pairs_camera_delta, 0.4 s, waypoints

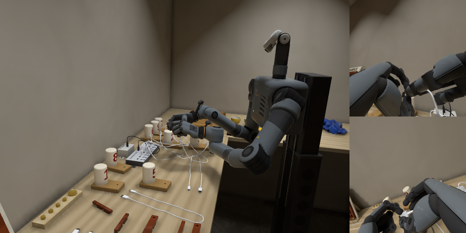R -1 56 1358, -34 56 -76, -94 -12 33, 24, tips 17 27 123, 25 67 125, 6 68 124, -13 40 67. L -12 77 1341, -81 33 48, 58 57 58, 3, tips 17 -32 106, 25 -58 109, 6 -45 63, -14 -43 56. Base. Camera 607, 3 -96 -26

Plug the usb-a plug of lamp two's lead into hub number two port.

R: position x=-2 y=+3 z=-6 rotation rx=-1.8 ry=+3.3 rz=-4.6 grip=-9 thumb thumb_x=+0 thumb_y=+4 thumb_z=+0 index index_x=-1 index_y=-6 index_z=+0 middle middle_x=+0 middle_y=-5 middle_z=+0 ring ring_x=+0 ring_y=+0 ring_z=+0 | L: position x=+0 y=+0 z=+0 rotation rx=-0.1 ry=-0.1 rz=-0.1 grip=-3 thumb thumb_x=+2 thumb_y=-8 thumb_z=-3 index index_x=-1 index_y=+10 index_z=-7 middle middle_x=+0 middle_y=+0 middle_z=+0 ring ring_x=+0 ring_y=+0 ring_z=+0
